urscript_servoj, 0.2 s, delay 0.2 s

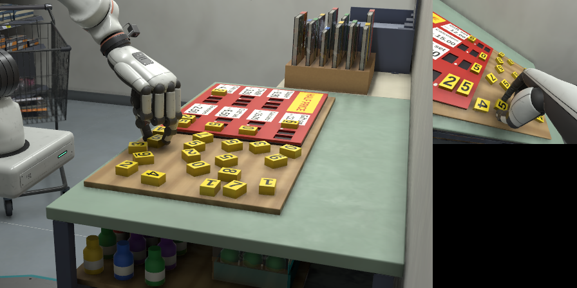R joints 4 -19 140 -25 24 20, 497 -38 898, 4 -1 -100, 97 -26 4, 12, tips 21 42 177, 22 90 179, 9 62 105, -14 57 94, -31 55 84. Torso joints 396. Base. Camera 949 -1244 1319, -24 91 -33, 96 26 2
servoj([0.0739, -0.3290, 2.4467, -0.4411, 0.4227, 0.3535])
rq_move(232)
set_thumb([0.021, 0.042, 0.177])
set_index([0.022, 0.090, 0.179])
set_middle([0.009, 0.062, 0.105])
set_ring([-0.014, 0.057, 0.094])
set_little([-0.031, 0.055, 0.084])
set_torso([0.396])
set_base([0.000, 0.000, 0.0000])

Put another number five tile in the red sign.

servoj([0.0727, -0.3350, 2.4428, -0.4380, 0.4341, 0.3447])
rq_move(255)
set_thumb([0.022, 0.051, 0.175])
set_index([0.023, 0.083, 0.176])
set_middle([0.009, 0.062, 0.100])
set_ring([-0.014, 0.057, 0.090])
set_little([-0.030, 0.056, 0.080])
